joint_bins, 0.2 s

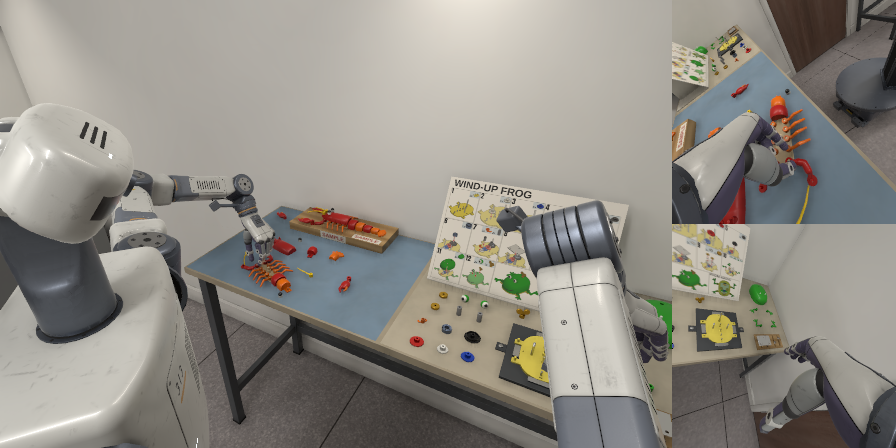R joints 94 32 -68 90 -117 93 -127, 633 -129 289, 0 0 -100, 100 0 0, 96, tips 15 -12 123, 21 106 124, 4 106 125, -13 107 122, -28 104 102. L joints 79 107 -99 77 130 -79 -90, 256 637 36, -18 -1 -98, -59 80 10, 8, tips 15 -32 125, 15 -66 126, 7 -43 74, -10 -41 66, -21 -39 60. Torso joints 601. Base. Camera 228 -386 685, 24 85 -48, 96 -29 -3

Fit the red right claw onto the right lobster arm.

128 128 128 128 128 128 128 255 128 128 128 128 128 128 128 128 128 128 128 128 128 128 128 128 128 128 129 128 128 129 16 128 128 128 128 129 127 128 128 128 128 128 128 128 128 128 128 128 128 128
